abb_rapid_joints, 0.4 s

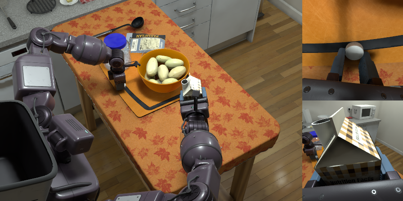R joints 146 69 -117 114 -58 -20 -16, 691 -19 1249, 51 86 -2, 84 -50 21, 69. L joints 122 97 -120 105 102 -63 11, 604 467 925, -1 1 -100, -26 -97 -1, 29. Torso joints 152. Camera 82 -826 2329, 32 59 -74, 86 -50 -3
T_ROB_R: MoveAbsJ [146.2,69.4,-116.8,114.3,-58.4,-19.5,-15.7], vmax, fine, tool0;
T_ROB_R: g_MoveTo 68.8;
T_ROB_L: MoveAbsJ [121.5,96.6,-120.2,104.8,101.5,-63.0,10.9], vmax, fine, tool0;
T_ROB_L: g_MoveTo 28.9;
Set_torso [152.0];

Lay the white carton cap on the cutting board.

T_ROB_R: MoveAbsJ [142.4,78.8,-118.2,112.4,-71.3,-17.5,-16.2], vmax, fine, tool0;
T_ROB_R: g_MoveTo 59.0;
T_ROB_L: MoveAbsJ [121.2,96.4,-120.3,104.6,101.6,-62.8,10.8], vmax, fine, tool0;
T_ROB_L: g_MoveTo 19.0;
Set_torso [152.9];
